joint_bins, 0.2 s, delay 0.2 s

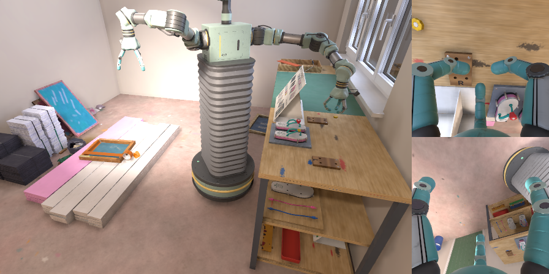R joints 112 21 72 111 31 111 -83, 164 -587 392, 0 0 -100, 0 100 0, 142, tips 0 -82 147, 71 41 147, -71 41 147. L joints 87 56 -114 65 -102 77 -14, 528 499 105, 0 0 -100, 100 0 0, 37, tips 0 27 133, 23 -13 133, -23 -13 132. Torso joints 433. Base. Camera 1523 -585 709, -82 24 -52, 29 96 -3

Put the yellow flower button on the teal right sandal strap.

128 128 128 128 128 128 128 255 128 128 128 128 128 128 128 128 128 128 128 128 128 128 128 128 66 128 128 128 128 128 128 128 128 128 128 117 143 123
